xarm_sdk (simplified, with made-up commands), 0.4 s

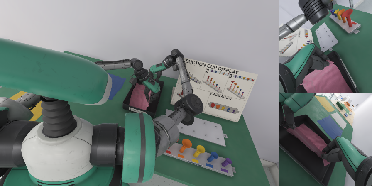R 581 -338 95, 0 0 -100, 8 100 0, 0, tips 18 38 126, 22 52 126, 4 45 125, -13 47 122, -28 49 109. L 402 -300 99, 1 -1 -100, 31 95 0, 0, tips 13 -36 125, 20 -50 125, 4 -49 127, -12 -47 122, -28 -49 109. Base. Camera -119 -159 619, 74 -11 -67, -4 -99 11
right.set_servo_cartesian([580.6, -338.4, 95.4, 179.8, -0.1, 175.4])
right.set_gripper_position(0)
right.move_thumb(18.3, 37.5, 125.7)
right.move_index(21.9, 51.7, 126.1)
right.move_middle(3.8, 45.2, 124.8)
right.move_ring(-12.8, 47.0, 121.8)
right.move_little(-27.9, 49.4, 109.4)
left.set_servo_cartesian([402.0, -299.6, 98.8, -179.9, 0.9, 161.7])
left.set_gripper_position(0)
left.move_thumb(13.2, -36.4, 125.4)
left.move_index(20.1, -50.2, 125.5)
left.move_middle(3.6, -49.4, 127.0)
left.move_ring(-12.2, -47.1, 121.6)
left.move_little(-27.8, -49.0, 108.7)
base.move(0.0, 0.0, 0.0)

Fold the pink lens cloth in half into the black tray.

right.set_servo_cartesian([573.3, -349.7, 96.7, 180.1, 1.9, 171.2])
right.set_gripper_position(4)
right.move_thumb(17.2, 58.7, 117.8)
right.move_index(20.0, 38.8, 121.1)
right.move_middle(4.1, 41.4, 122.9)
right.move_ring(-12.8, 46.9, 121.8)
right.move_little(-27.6, 49.9, 109.4)
left.set_servo_cartesian([400.0, -299.7, 98.8, -179.9, 0.7, 161.6])
left.move_thumb(16.9, -58.8, 117.6)
left.move_index(19.6, -39.1, 121.2)
left.move_middle(4.6, -41.7, 122.9)
left.move_ring(-12.2, -47.5, 121.4)
base.move(0.1, -0.1, 0.0)
